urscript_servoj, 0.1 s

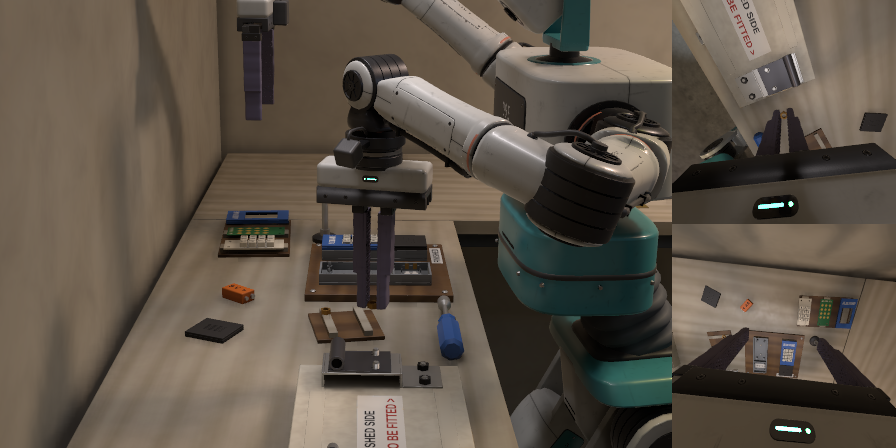R joints 131 23 -110 69 -54 101 -130, 499 -160 268, 0 0 -100, -13 -99 0, 128. L joints 102 67 -82 122 -76 102 130, 361 282 111, 0 -1 -100, 95 -30 0, 12. Torso joints 303. Base. Camera 471 1493 560, -5 -96 -28, -100 5 0
servoj([2.2910, 0.4067, -1.9235, 1.2089, -0.9488, 1.7712, -2.2670]) # right
rq_move(0) # right
servoj([1.7748, 1.1646, -1.4393, 2.1340, -1.3278, 1.7881, 2.2707]) # left
rq_move(231) # left
set_torso([0.303])
set_base([0.000, 0.000, 0.0000])

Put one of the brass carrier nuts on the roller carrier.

servoj([1.7719, 1.2635, -1.4404, 2.1120, -1.3492, 1.8070, 2.4620]) # left
rq_move(255) # left
